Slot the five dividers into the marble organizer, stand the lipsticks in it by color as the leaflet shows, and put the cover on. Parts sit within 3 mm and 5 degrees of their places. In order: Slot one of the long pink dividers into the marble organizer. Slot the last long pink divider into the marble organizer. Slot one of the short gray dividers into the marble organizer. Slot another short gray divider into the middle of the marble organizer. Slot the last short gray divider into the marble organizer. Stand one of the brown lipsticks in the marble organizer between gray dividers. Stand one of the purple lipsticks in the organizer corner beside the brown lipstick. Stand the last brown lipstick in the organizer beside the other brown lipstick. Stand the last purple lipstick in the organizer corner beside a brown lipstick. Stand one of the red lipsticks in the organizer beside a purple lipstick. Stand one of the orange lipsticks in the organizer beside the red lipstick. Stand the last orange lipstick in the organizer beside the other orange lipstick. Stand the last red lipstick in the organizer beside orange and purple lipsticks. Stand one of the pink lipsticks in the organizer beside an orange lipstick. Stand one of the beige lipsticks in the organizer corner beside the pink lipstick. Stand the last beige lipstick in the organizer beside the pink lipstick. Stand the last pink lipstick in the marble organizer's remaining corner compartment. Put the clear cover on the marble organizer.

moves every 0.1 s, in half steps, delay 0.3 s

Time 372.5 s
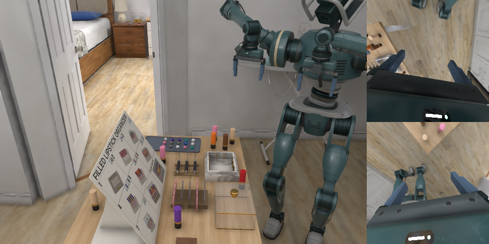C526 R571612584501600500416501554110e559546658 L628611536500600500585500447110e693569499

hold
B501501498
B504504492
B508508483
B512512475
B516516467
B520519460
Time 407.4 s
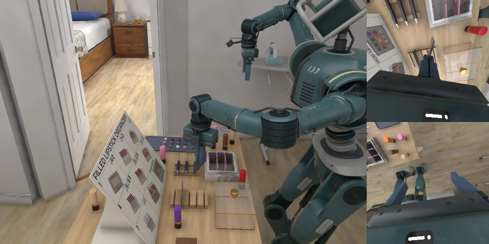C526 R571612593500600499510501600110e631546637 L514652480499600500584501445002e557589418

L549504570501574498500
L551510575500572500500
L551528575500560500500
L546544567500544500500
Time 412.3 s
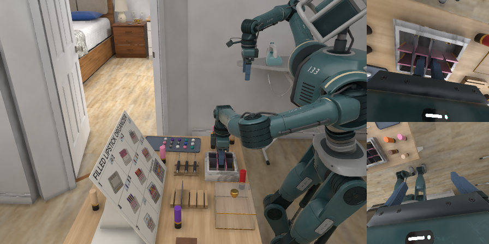C526 R571612593500600499510501600110e631546637 L536676512499600501494501400016e549602440

R524532551500528500460 L490444487500492500500
R531540562500540500460 L477436473500482500500
R529540560500542500464 L472442469498480499500
R518524535502526501500e526562521 L482466480498488499500
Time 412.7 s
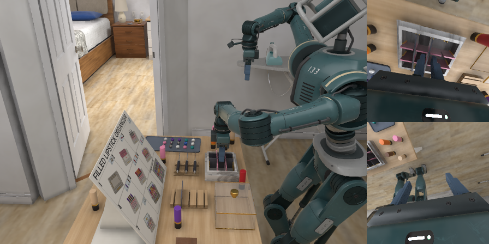C526 R573615597500600499518501598083e633550640 L536670512499600501494501400016e549600439

Re501542513 L494490493500496500500
Re491536511 L498500499500498500503
R504508510501508498500 L492498492500490500500
R512520529500524500500 L481494477500476500500
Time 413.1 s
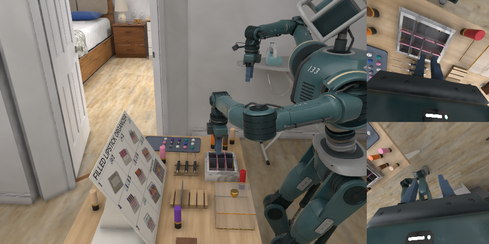C526 R578621607499600499540501592047e642566647 L531660507500600500506500400016e550593434

R517528537500534500500 L472492467500468500500
R520530536500536500500 L471490464500466500500
R520538536500542500500 L467492460500460500500
R515558532500556500500 L457496452500442500500
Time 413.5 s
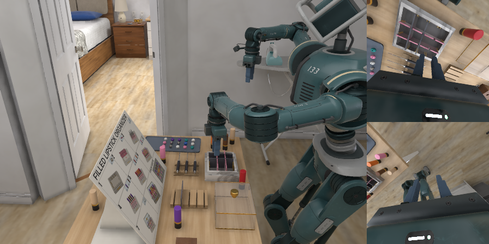C526 R580624611500600499550501586042e644573648 L529659503499600500518500402019e551593432

R504572517500570500500 L450498443500428500500
R481562477500578500500 L448500437498424499500
R465542444500576500500 L447502439498426499500
R463524437500568500500 L451502445500434500500
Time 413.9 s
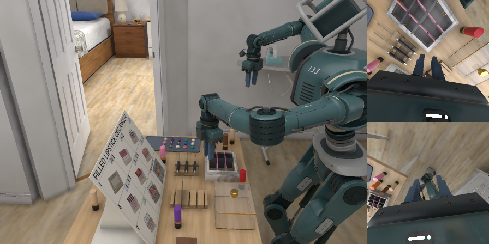C526 R583635618500600499578501562042e653565644 L520658494499600500553501415019e553593427

R467514443502560501500e424664521 L458502450500442500500
R466510441502562501500e414662499 L456504445500442500500
R458508429499570502500e393636475 L443512433499438502500
R453508420500576500500e387588469 L443524433499446502500
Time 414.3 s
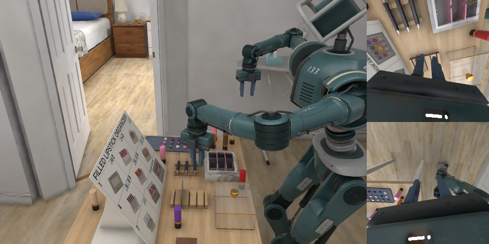C526 R577643607500600499599500513042e640581650 L509658481500600500588500453019e555593422

R453510416500578500500e389546465 L463534454500470500500
R452510413500580500500e390516461 L481532477
R452510411497580501500e395498455
R448510405499578502500e394486448 L498504499499500502500
